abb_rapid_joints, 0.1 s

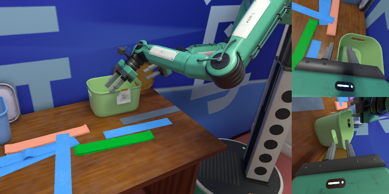R joints 7 -4 -43 85 -3 -24 95, 548 171 147, 70 61 -37, 28 24 93, 29. L joints 26 37 -45 90 -3 -76 -95, 658 374 152, 56 46 -68, 66 -75 4, 40. Torso joints 806. Camera 313 1194 593, 20 -86 -48, -97 -25 5
T_ROB_R: MoveAbsJ [6.6,-3.5,-43.1,84.8,-2.5,-23.7,94.9], vmax, fine, tool0;
T_ROB_R: g_MoveTo 28.8;
T_ROB_L: MoveAbsJ [26.2,36.6,-45.4,90.1,-2.8,-75.9,-94.6], vmax, fine, tool0;
T_ROB_L: g_MoveTo 39.7;
Set_torso [806.2];

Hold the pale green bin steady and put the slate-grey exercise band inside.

T_ROB_R: MoveAbsJ [8.4,-2.3,-45.5,84.5,-5.3,-23.8,100.5], vmax, fine, tool0;
T_ROB_L: MoveAbsJ [26.2,36.7,-45.3,90.6,-2.7,-76.2,-94.7], vmax, fine, tool0;
